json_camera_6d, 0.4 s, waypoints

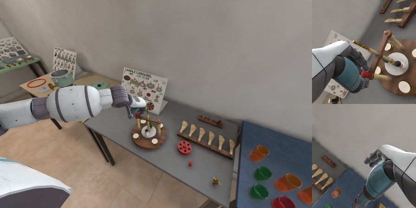R 555 -32 370, 0 74 67, 31 -64 71, 119, tips 21 -14 152, 30 130 154, 6 130 155. L -123 60 807, -25 57 79, -73 42 -53, 19, tips 20 -39 152, 34 -79 154, 9 -78 154. Base. Head 18 42. Camera 1556, 0 -74 -67
{"right": {"position": [0.555, -0.032, 0.370], "rotation": [-0.951, -0.207, 0.229, 0.309, -0.637, 0.706], "gripper": 0.119, "thumb": [0.021, -0.014, 0.152], "index": [0.030, 0.130, 0.154], "middle": [0.006, 0.130, 0.155]}, "left": {"position": [-0.123, 0.060, 0.807], "rotation": [0.632, 0.708, -0.315, -0.735, 0.419, -0.533], "gripper": 0.019, "thumb": [0.020, -0.039, 0.152], "index": [0.034, -0.079, 0.154], "middle": [0.009, -0.078, 0.154]}, "base": [0.000, 0.000, 0.000], "head": [0.315, 0.733]}

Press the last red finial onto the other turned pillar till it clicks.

{"right": {"position": [0.555, -0.032, 0.370], "rotation": [-0.951, -0.209, 0.227, 0.309, -0.638, 0.706], "gripper": 0.119, "thumb": [0.021, -0.013, 0.152], "index": [0.030, 0.130, 0.154], "middle": [0.006, 0.130, 0.155]}, "left": {"position": [-0.123, 0.045, 0.794], "rotation": [0.632, 0.708, -0.315, -0.735, 0.419, -0.534], "gripper": 0.025, "thumb": [0.021, -0.035, 0.153], "index": [0.034, -0.081, 0.155], "middle": [0.009, -0.081, 0.155]}, "base": [0.000, 0.000, 0.000], "head": [0.314, 0.733]}
